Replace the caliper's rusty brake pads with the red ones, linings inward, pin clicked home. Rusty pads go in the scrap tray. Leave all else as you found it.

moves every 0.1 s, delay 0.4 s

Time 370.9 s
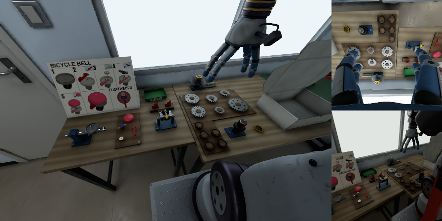C547 R555549338500600500402500479126t518426647i518574647m482574647r482426647e544467246

hold
R499500500
R498500500 B500498500
R496500499 B500496500
R494500499 B500494500
R492500498 B500492500
R491500498 B500491500
R490500498 B500489500
R488500498 B500488500
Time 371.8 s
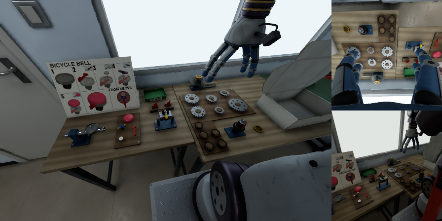C547 R554549337500600500402500479126t518426647i518574647m482574647r482426647e544467245

R487500497 B500486500
R485500497 B500485500
R485500497 B500485500
R484500497 B500484500
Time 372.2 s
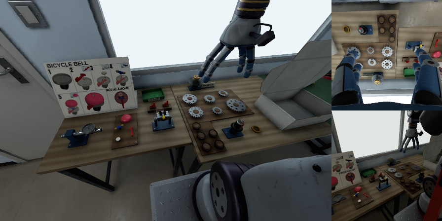C547 R551549337500600500402500479126t518426647i518574647m482574647r482426647e545467244

R484500496 B500484500
R484500496 B500483500
R484500497 B500483500
R484500497 B500483500
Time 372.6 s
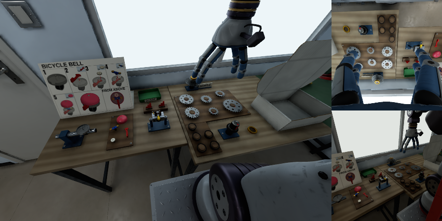C547 R545549335500600500402500479126t518426647i518574647m482574647r482426647e545468243

R485500497 B500484500
R485500497 B500485500
R486500497 B500486500
R487500497 B500487500
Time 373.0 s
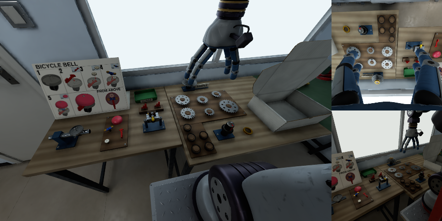C547 R538549334500600500402501479126t518426647i518574647m482574647r482426647e546468241

R489500498 B500488499
R490500498 B500490499
R492500498 B500492500
R493500498 B500493501
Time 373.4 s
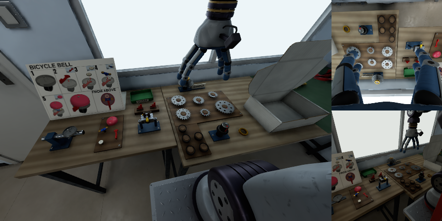C547 R531549333500600500402500479126t518426647i518574647m482574647r482426647e548468241

R495500499 B500495500
R497500500 B500497500
hold
hold
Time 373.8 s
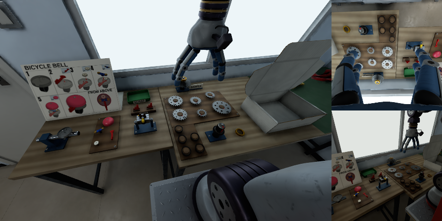C547 R527549332500600500402500479126t518426647i518574647m482574647r482426647e548468241

hold
R496503499500507500500t500503500i500497500m500497500r500503500
R491507498500516500500t500507500i500493500m500493500r500507500
R485511498500525500500t500510500i500490500m500490500r500510500
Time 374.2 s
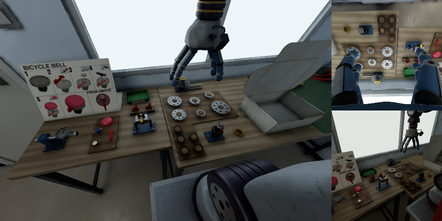C547 R526549332500600500402500479126t518426647i518574647m482574647r482426647e549468241

R482513497500531500500t500511500i500490500m500490500r500510500
R480515496500534500500t500509500i500490500m500490500r500510500
R480515496500535500500t500507500i500490500m500490500r500510500
R480515497500535501500t500505500i500489500m500489500r500511500
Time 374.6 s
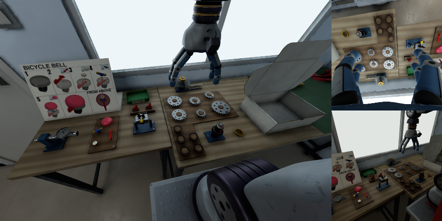C547 R524550331500600500401500490125t518429647i518570647m482570647r482430647e549468242

R480514497500535501500t500505500i500489500m500489500r500511500
R480515496500535500500t500506500i500489500m500489500r500511500
R480515496500535500500t500507500i500489500m500489500r500511500
R480515497500535501500t500508500i500489500m500489500r500511500
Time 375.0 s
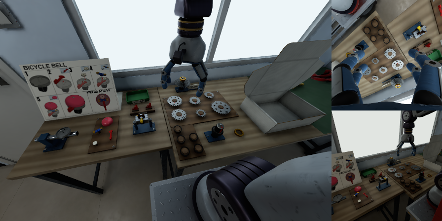C547 R515557329501600500409501542097t518443647i518556647m482556647r482444647e549467245

R480515497500535501500t500508500i500489500m500489500r500511500
R480515496500535500500t500509500i500488500m500488500r500512500
R481515496500535500500t500509500i500488500m500488500r500512500
R481515496500536500500t500509500i500488500m500488500r500512500
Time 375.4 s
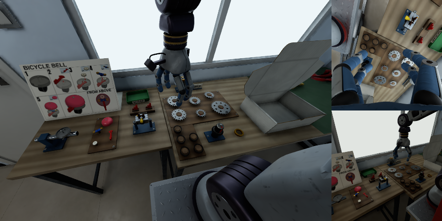C547 R508563328501600500436500577079t518449647i518544647m482544647r482456647e548467249

R480514497500536501500t500509500i500488500m500488500r500512500
R479515497500535501500t500510500i500494500m500494500r500506500
R480515496500535500500t500511499i500494499m500494499r500506499
R480515496500535500500t500511499
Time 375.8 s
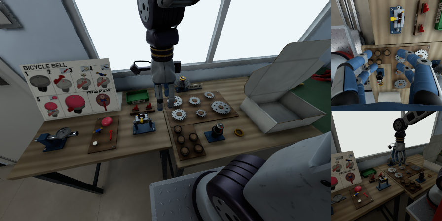C547 R498570326501600500489500599052t518461647i518529647m482529647r482471647e546467255

R480514497500535500500t500505499i500492498m500492498r500508498
R480515497500535500500t500519492i500470486m500470486r500530486
R480516496500535500500t500501500i500501500m500501500r500499500
R481517496501532501500t500500501i500505502m500505502r500495502
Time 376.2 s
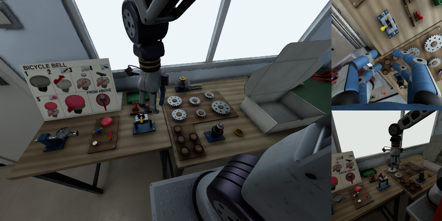C547 R490576325501600500539500592030t518474647i518520647m482520647r482480647e542467260

R483519497500528501500t500495505i500516507m500512505r500488505
R485520497500525500500t500499502i500508503
R486521498500522500500
R487521498500519500500
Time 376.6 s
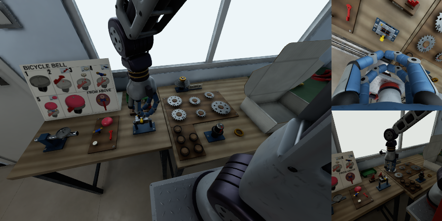C547 R482582323501600500575500566000t518487642i518502640m482506642r482494642e536467266

R489519498500516500500m500501500r500499500
R493512499500510500500
R498504499
hold
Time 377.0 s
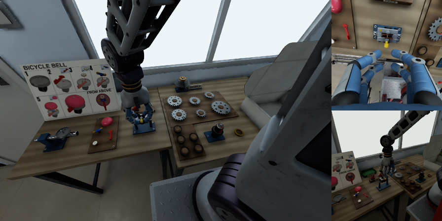C547 R475591322500600500595500531021t518481647i518518647m482518647r482482647e529469271

hold
hold
hold
hold
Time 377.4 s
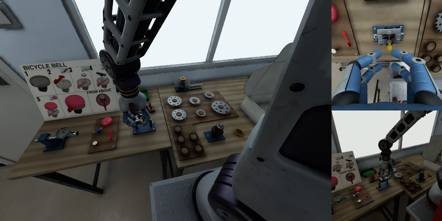C547 R473595321501600500598500519021t518481647i518518647m482518647r482482647e525470274

R503506503500499501500
R506512506500498501500
R505517505
R501517502
R500512501
hold
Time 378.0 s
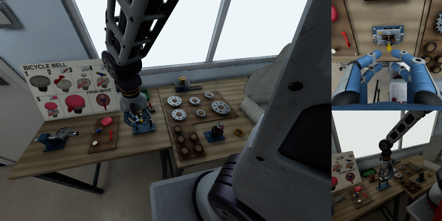C547 R473596322500600500598500520021t518481647i518518647m482518647r482481647e525470274

hold
Rt500502500i500498500m500498500r500502500
Rt500506500i500495500m500495500r500505500
Ri500494500m500495500r500505500
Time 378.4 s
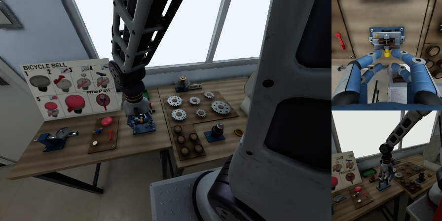C547 R474603323500600500598501521021t518481647i518518647m482519647r482481647e522471278

Rt500506500i500494500m500495500r500505500
Rt500506500i500494500m500494500r500506500
Rt500501500i500499500m500494500r500506500
Rt500500499m500494500r500506500
Rm500494500r500506500
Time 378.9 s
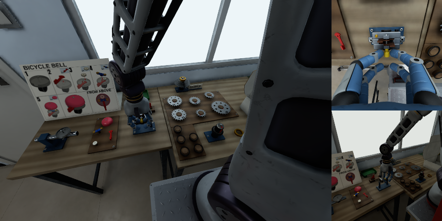C547 R474603323500600500598501521011t518487647i518514647m482514647r482486647e522471278

Rt500507498i500491497m500495498r500505498
Rt500515494i500480491m500485491r500515491
Rt500521490i500471484m500476484r500524484
Rt500522489i500469483m500474484r500526484
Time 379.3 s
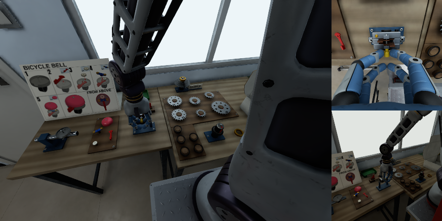C547 R474602323500600500598501521011t518487647i518514648m482508647r482492647e522471278

Rm500475485r500525485
hold
hold
R501500496
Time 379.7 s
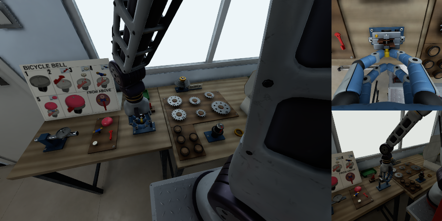C547 R474603323500600500598501521007t518489647i518512647m482505645r482495645e522471278

R502500492
R503500489
R504500486
R505500480
R505500475
R500504478
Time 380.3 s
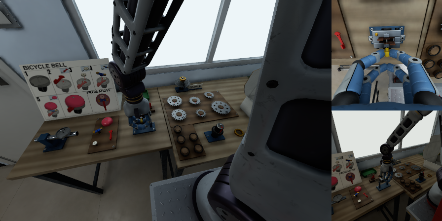C547 R474602322499600500598501521006t519490647i518512647m482505645r482495645e522471277

R495511483
R487521490
R481528496
R478532500
